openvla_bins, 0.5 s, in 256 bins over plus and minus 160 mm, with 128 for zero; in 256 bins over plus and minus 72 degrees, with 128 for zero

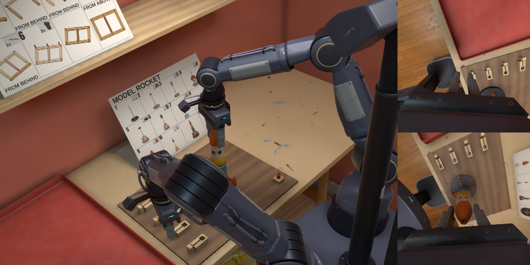R 51 17 1424, 8 79 61, -46 -51 72, 47. L -79 257 1287, 9 78 61, -36 -55 75, 17. Base. Camera 1167, -8 -79 -61

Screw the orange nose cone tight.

128 127 128 119 44 64 109 128 128 128 128 128 128 40 128 128 128
